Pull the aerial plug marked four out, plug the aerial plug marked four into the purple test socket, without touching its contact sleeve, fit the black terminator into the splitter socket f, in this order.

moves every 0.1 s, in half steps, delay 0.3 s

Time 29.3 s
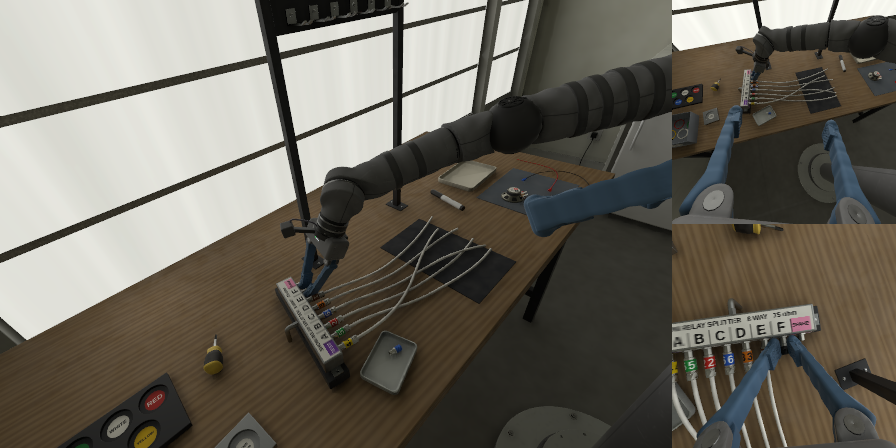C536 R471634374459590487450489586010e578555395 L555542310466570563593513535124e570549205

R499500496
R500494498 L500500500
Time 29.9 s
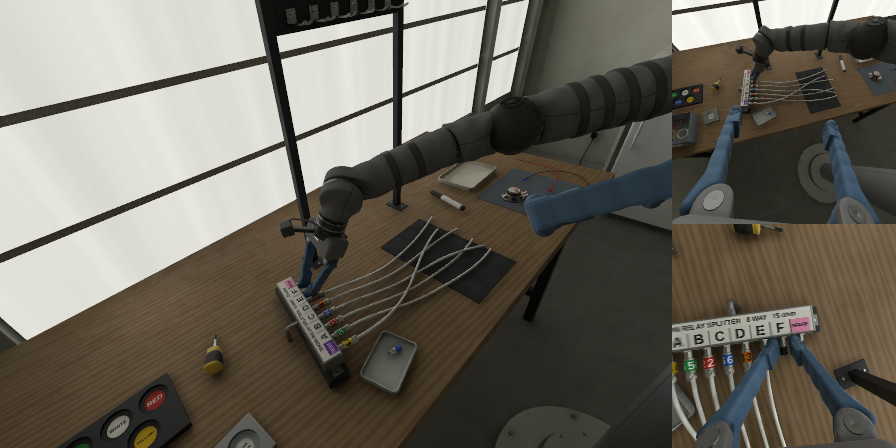C536 R470633374459590487450489586015e578555394 L556542310466570563593513536124e570549205

R538438509503504510529
R556430509506506515500
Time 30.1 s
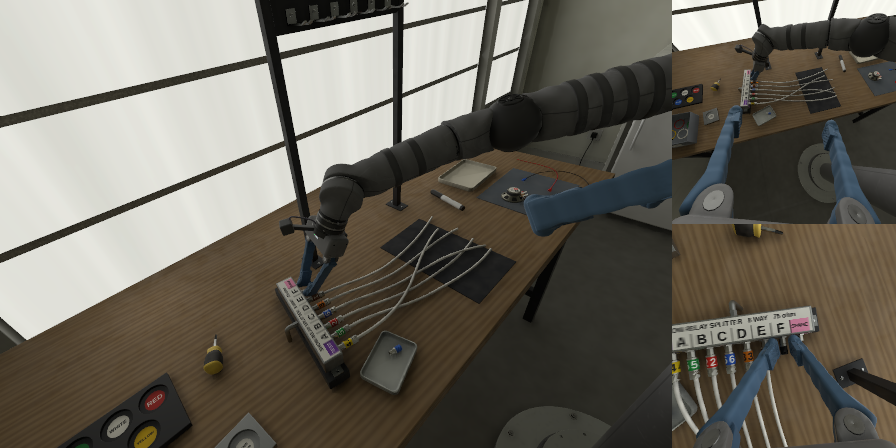C536 R471631374459590487450489586015e578554396 L556542310466570563593513536124e570549205

R568424507508506517512e539442614
R570422507508506517500
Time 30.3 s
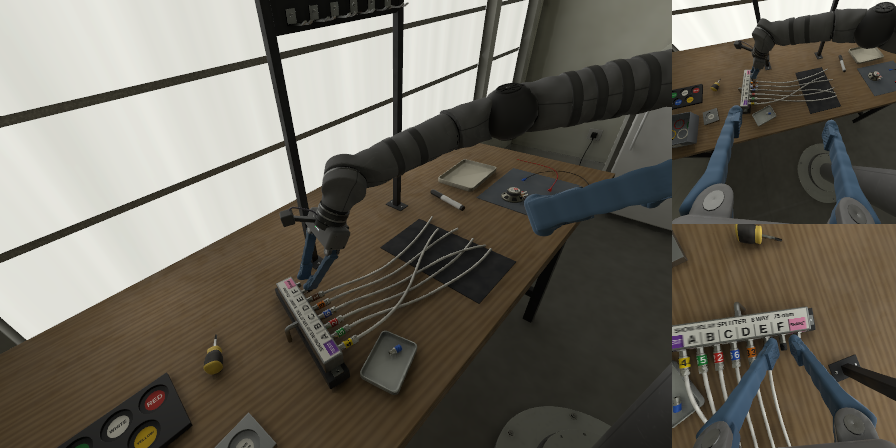C536 R472626374458590488451488586024e578550403 L556542310466570563593513535124e570549205

R563428506508506515504
R549444506508506511500
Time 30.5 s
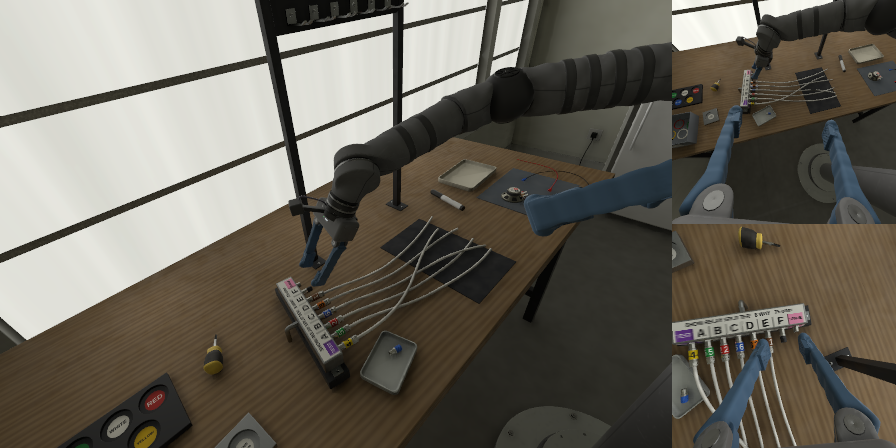C536 R475622375455589490452486587044e581545415 L556542310466570563593513535124e570549205

R535462503505504507500
R519480504503502504500
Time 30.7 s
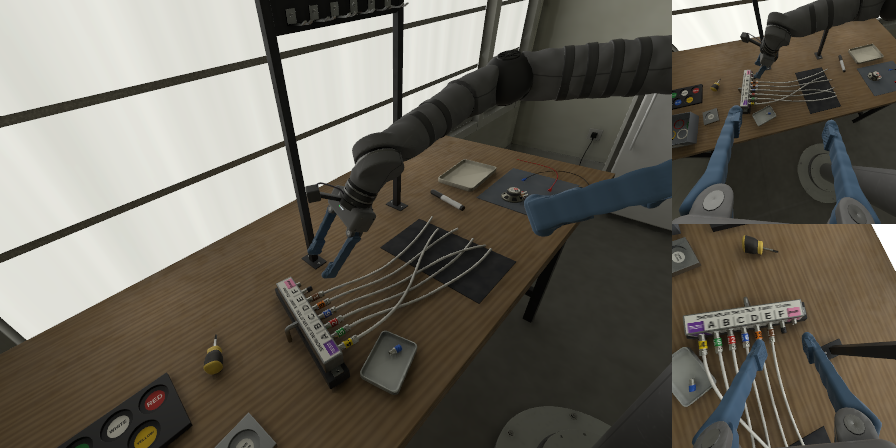C536 R483613376448585494456479587056e585540424 L556542310466570563593513535124e570549205

hold
hold
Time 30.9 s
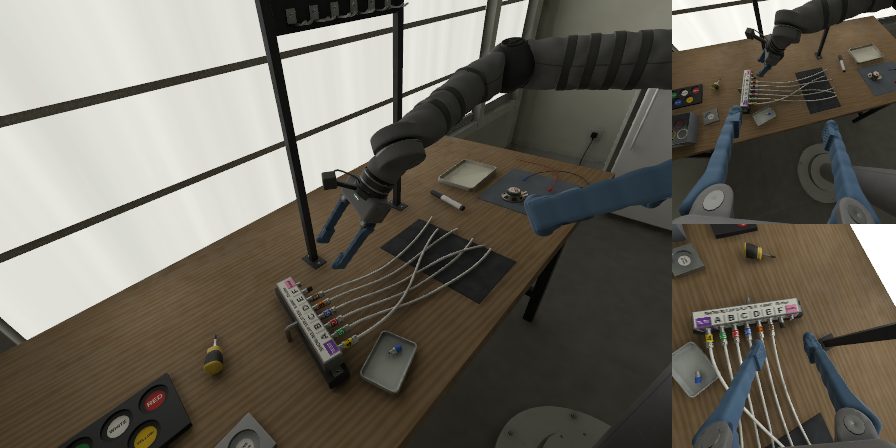C536 R488607376444583497458475587060e588536429 L556542310466570563593513535124e570549205

R500500498
hold
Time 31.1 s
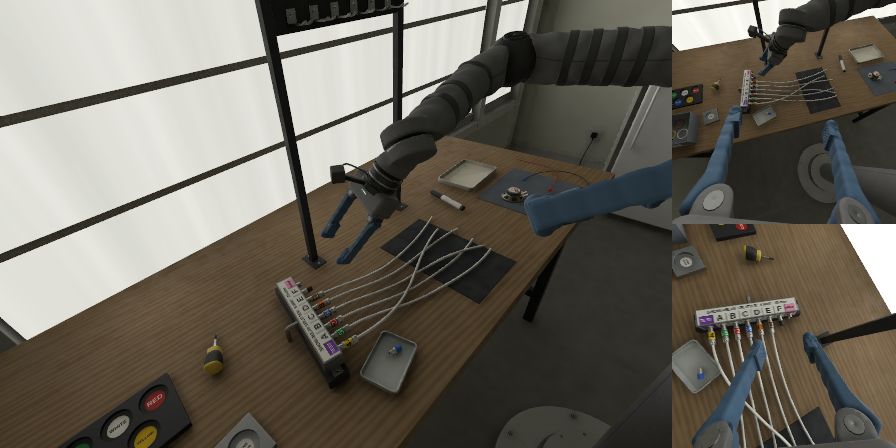C536 R490605377443582499460473588060e589534431 L556542310466570563593513535124e570549205

hold
hold
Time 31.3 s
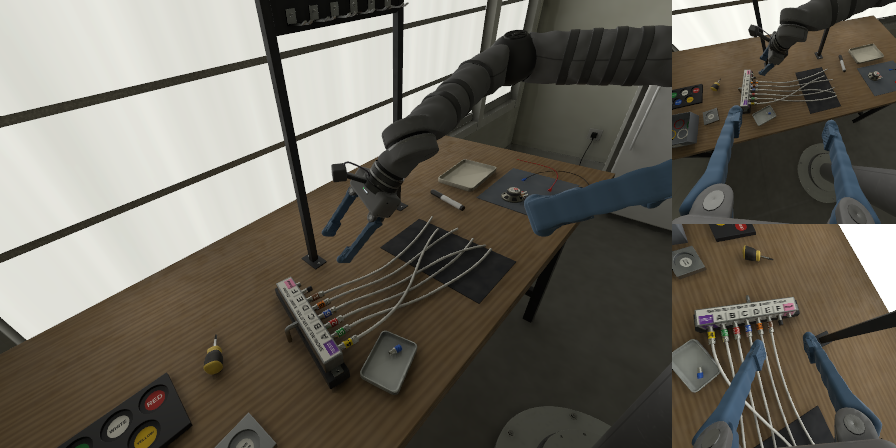C536 R490605377443582499460473588060e589534431 L556542310466570563593513535124e570549205

hold
hold
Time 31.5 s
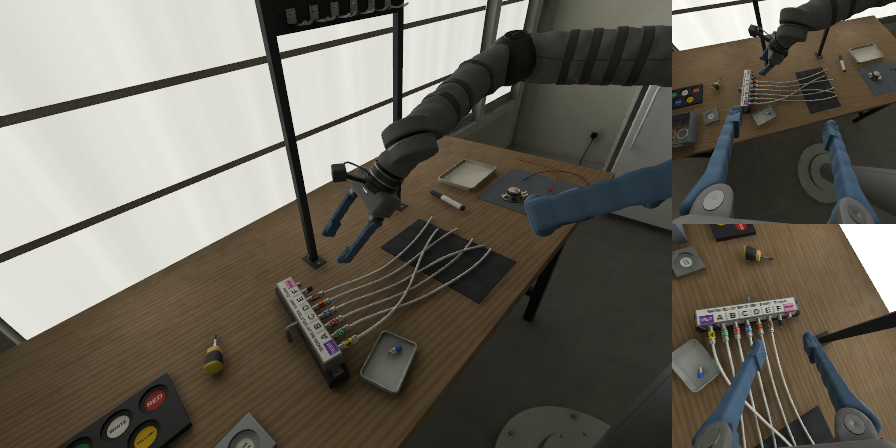C536 R490605377443582499460473588060e589534431 L556542310466570563593513535124e570549205

hold
hold
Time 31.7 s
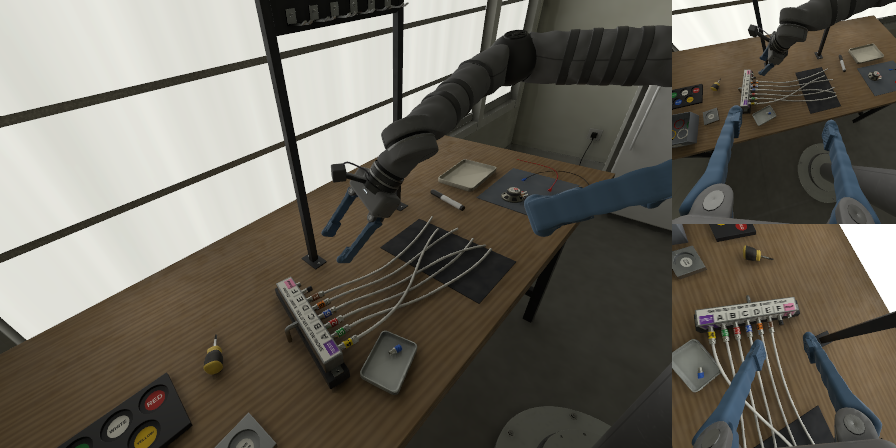C536 R490605377443582499460473588060e589534431 L556542310466570563593513535124e570549205

hold
hold
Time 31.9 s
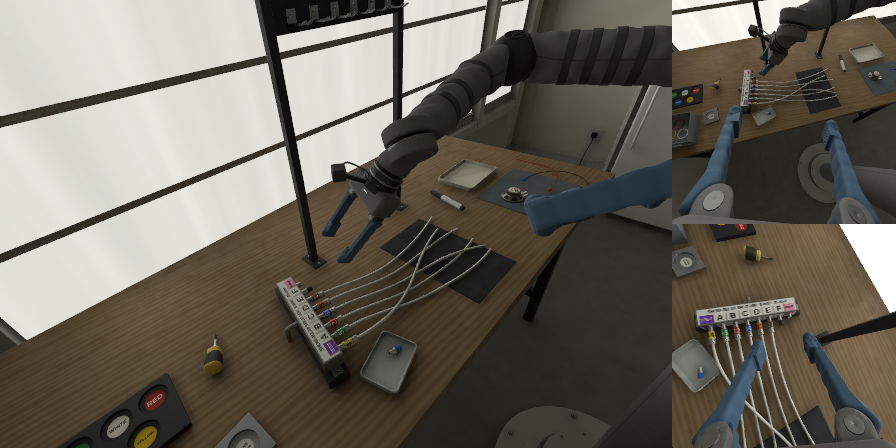C536 R490604377443582499460473588060e589534431 L556542310466570563593513535124e570549205

done
